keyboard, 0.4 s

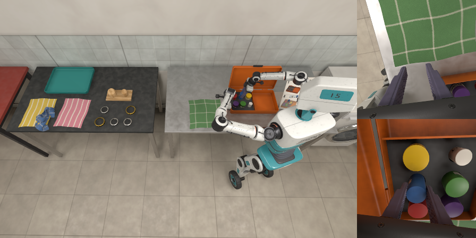R 570 1452 1057, -17 99 3, -18 0 -98, 41. L 364 1388 841, 0 100 0, 4 0 100, 44. Base. Camera 1530, -1 87 48, 100 1 0

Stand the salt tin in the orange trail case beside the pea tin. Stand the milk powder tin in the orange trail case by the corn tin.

R> f17 x8
